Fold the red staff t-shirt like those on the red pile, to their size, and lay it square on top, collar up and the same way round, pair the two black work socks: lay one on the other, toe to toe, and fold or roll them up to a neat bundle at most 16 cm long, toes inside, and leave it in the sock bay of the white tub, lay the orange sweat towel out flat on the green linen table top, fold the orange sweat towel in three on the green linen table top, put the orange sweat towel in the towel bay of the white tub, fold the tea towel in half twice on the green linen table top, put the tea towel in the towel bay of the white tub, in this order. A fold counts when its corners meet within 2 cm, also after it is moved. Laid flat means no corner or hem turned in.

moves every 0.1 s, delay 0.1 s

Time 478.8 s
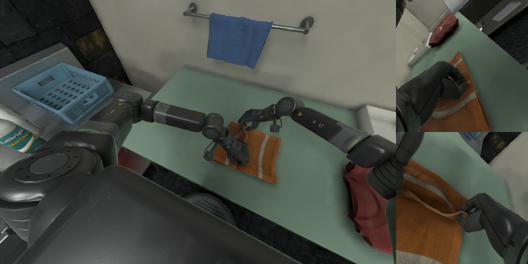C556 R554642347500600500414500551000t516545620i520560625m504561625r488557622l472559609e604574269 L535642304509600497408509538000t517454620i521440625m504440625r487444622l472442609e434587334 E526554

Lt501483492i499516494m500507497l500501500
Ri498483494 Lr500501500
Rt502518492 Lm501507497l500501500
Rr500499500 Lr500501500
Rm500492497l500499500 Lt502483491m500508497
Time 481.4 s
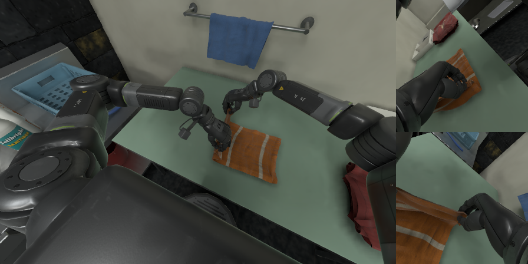C556 R532622359500600500414500551000t517545622i522559626m504555624r488551622l472553609e591563281 L513623313500600500408500538000t518453621i522440626m504444624r487448622l473446609e416571334 E526554

R513506493503500505500 L510506495502500504500
R519511490503500506500 L516510493502500505500
R522514488504500506500 L519513490502500505500
R522514488503500506500 L520514490502500505500
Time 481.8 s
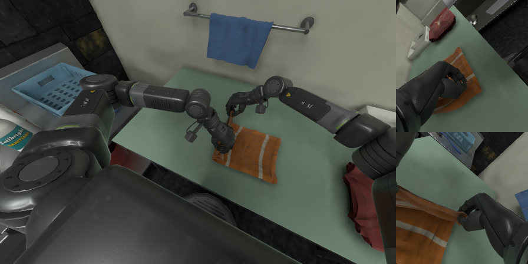C556 R537625357493600504414492551000t517545622i522559626m504555624r488551622l472553609e596567278 L517625312494600502408494538000t518453621i522440626m504444624r487448622l473446609e421572335 E526554

R521514488503500506500 L518514490503500505500
R519514489503500506500 L516514491503500505500
R517515490504500506500 L515514492503500505500
R516515491504500505500 L515515493502500505500
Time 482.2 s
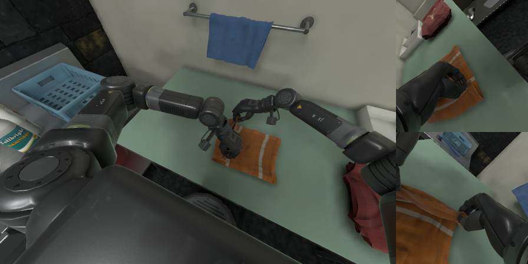C556 R544631353485599508415483550000t517546621i522560626m504555624r488551622l472553609e602574270 L523631309488599505408487538000t518453621i522440626m504444624r487448622l473446609e432575338 E526554

R515515492503500505500 L514515493502500505500
R515515492503500505500 L513514493502500505500e526503501
R513515493503500505500 L512513493502500505500
R511513494503500504500 L510511495502500504500
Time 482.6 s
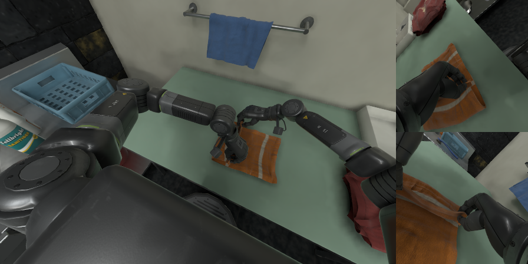C556 R550637351479597513417475549000t517546621i522560626m504555624r488551622l472553609e605581264 L528637307481598508410479537000t518453621i522440626m504444624r487448622l473446609e442578339 E526554

R507509495502500503500 L506508496
R503504497 L503504498501500501500
R501501499500500501500 L500501499
hold
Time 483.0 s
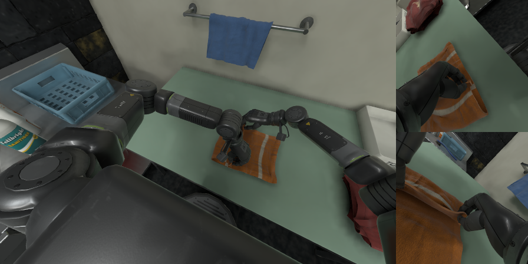C556 R552640349475596515418471549000t517546621i522560626m504555624r488551622l472553609e606585260 L530640306478597509410476537000t518453621i522440626m504444624r487448622l473446609e447579338 E526554

hold
hold
L500499499
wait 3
R498497500499500498500 L498497500500500499500
R496494500498500497500 L496494501499500497500
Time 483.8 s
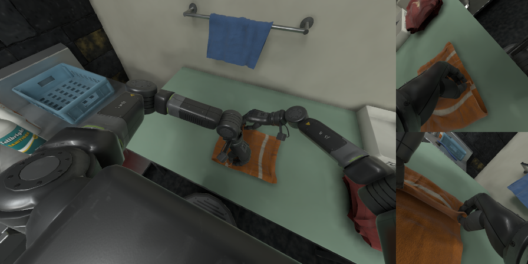C556 R552640350475596515418471549000t517546621i522560626m504555624r488551622l472553609e606586261 L531640306478597509410476537000t518453621i522440626m504444624r487448622l473446609e448579338 E526554

R492489502497500494500 L492489503498500494500
R489486504495500491500 L488485504496500491500
R485482506493499488500 L485482505495500488500
R484481507492500487500 L484481506495500488500
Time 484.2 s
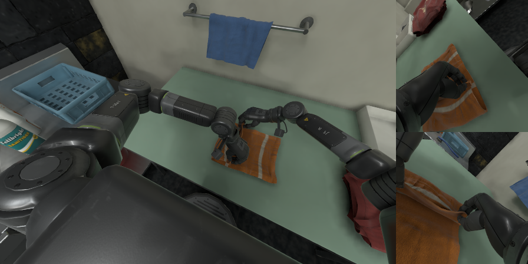C556 R550637350482598511416479550000t517546621i522560626m504555624r488551622l472553609e605581264 L528637307484599507409483538000t518453621i522440626m504444624r487448622l473446609e441579338 E526554

R484481507493500488500 L484481507496500490500i498519493
R484481507494500489500 L484482506497500492500
R484481507 L484482506l500501500
R483480507499500497500 L484481506499500498500t501480490
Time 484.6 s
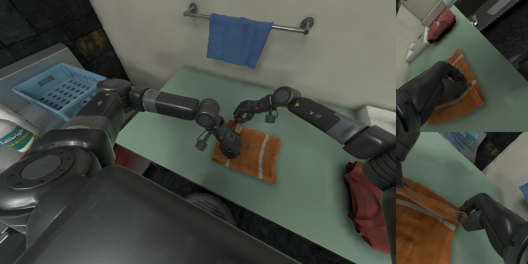C556 R545631353497600501414497551000t517546621i522559626m504555624r488551622l472553609e600570273 L523630309499600501408498538000t517453621i521440626m504444624r487448622l473446609e427577336 E526554

R483480507 L483480507r500501500
R481479508 L483481506
R480481508 L483483507m500507497
R479483509 L482485507
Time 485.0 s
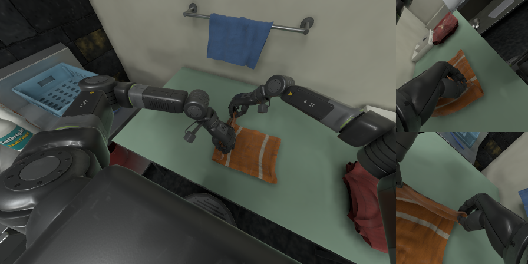C556 R538624356500600500414500551000t517546621i522559626m504555624r488551622l472553609e596565278 L517623312501600500408501538000t517453621i521440626m504444625r487448622l473446609e418572335 E526554

R480487509 L481489507
R480490509 L481493507
R480494509500500500500 L481497507499500499500i499520492
R479498509499500499500 L481498508499500498500
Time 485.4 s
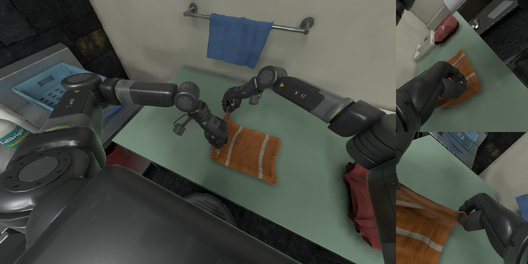C556 R530618360500600500414500551000t517546621i522559626m504555624r488551622l472553609e589562282 L509619315501600500408500538000t517453622i521440626m504445625r487449622l473447609e411569332 E526554

R478500509499500498500 L480500508499500498500
R478502509 L479501508499500498500l500501500
R478503509500500498500 L479503508499500498500t500480490m501505498
R478505510 L479504509499500497500
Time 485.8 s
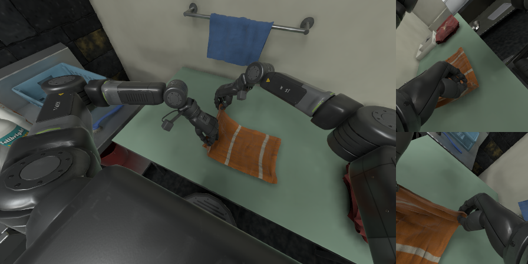C556 R522618364502600499414502551000t517546621i522559626m504555624r488551622l472553609e581561287 L502619318503600499408504538000t519453622i523440626m504447624r487449622l473447609e402568327 E526554

R478506509500500498500 L480506508499500497500
R480508509 L481507507499500498500t500479489r500501500
R485506506500500499500 L485507505499500499500
R491504504 L491504503499500499500
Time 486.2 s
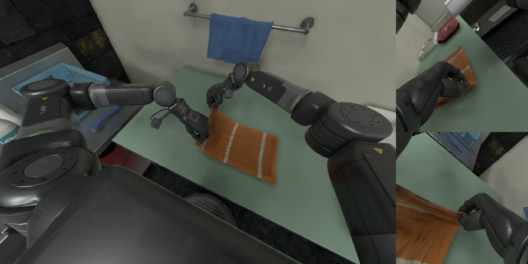C556 R514621368504600498414505550000t517546622i522559626m504555624r488551622l472553609e570563291 L494621322507600497408508538000t519453622i524440626m504447624r487449622l473447609e394567321 E526554

R497501501 L496502501
R499500500500500500500
hold
hold
